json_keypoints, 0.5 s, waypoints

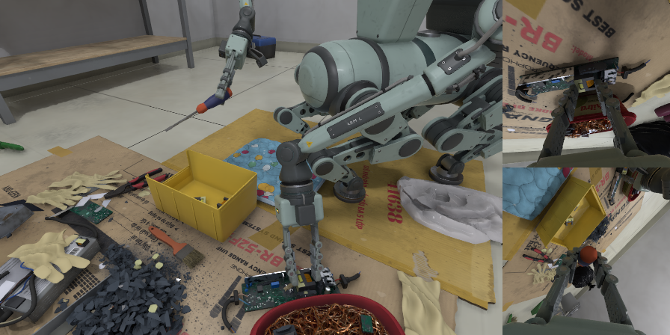R 519 -23 300, 44 60 -67, 5 73 69, 28. L 420 397 56, 0 43 -90, -100 1 0, 35. Camera 580 699 530, -16 -82 -55, -98 21 -3
{"right": {"points": [466.1, -94.4, 380.2, 517.9, -40.1, 283.5, 520.5, -5.1, 316.6]}, "left": {"points": [419.8, 344.6, 164.1, 392.8, 397.1, 56.1, 447.4, 396.4, 55.9]}}

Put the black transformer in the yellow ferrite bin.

{"right": {"points": [464.2, -104.8, 372.1, 518.7, -41.0, 285.7, 518.6, -26.0, 299.0]}, "left": {"points": [420.2, 336.1, 239.7, 412.0, 389.6, 132.0, 434.0, 388.3, 132.0]}}
